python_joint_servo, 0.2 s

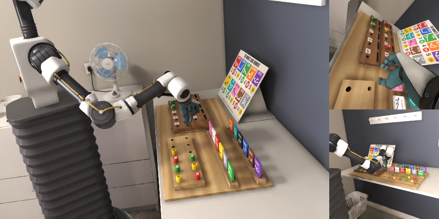R joints 24 42 84 66 -83 -45, 503 -423 993, 1 -1 -100, 73 69 0, 30, tips 15 24 124, 24 69 125, 7 69 126, -10 40 66, -21 39 59. Torso joints 457. Base. Camera -94 -1455 1574, 39 83 -39, 87 -47 -12
arm.servo_j([0.422, 0.729, 1.461, 1.154, -1.443, -0.793])
arm.gripper.move(0.030)
arm.move_thumb(0.015, 0.024, 0.124)
arm.move_index(0.024, 0.069, 0.125)
arm.move_middle(0.007, 0.069, 0.126)
arm.move_ring(-0.010, 0.040, 0.066)
arm.move_little(-0.021, 0.039, 0.059)
torso.move(0.457)
base.move(0.000, 0.000, 0.000)

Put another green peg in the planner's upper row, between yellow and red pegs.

arm.servo_j([0.423, 0.730, 1.454, 1.156, -1.441, -0.797])
arm.move_little(-0.021, 0.039, 0.060)
base.move(0.000, -0.004, -0.009)
